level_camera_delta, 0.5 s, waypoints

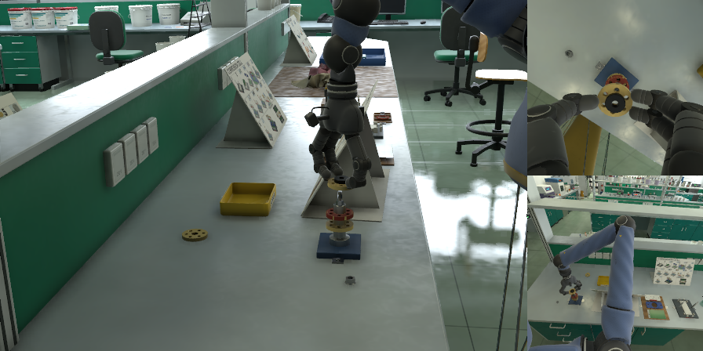R 148 437 1330, 0 100 0, -46 0 89, 47, tips 0 -36 161, 15 32 160, -15 33 160. Camera 590, -1 30 95, 100 3 0

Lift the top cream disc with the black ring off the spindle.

R553494430501491500485t500504498i500496499m500497499
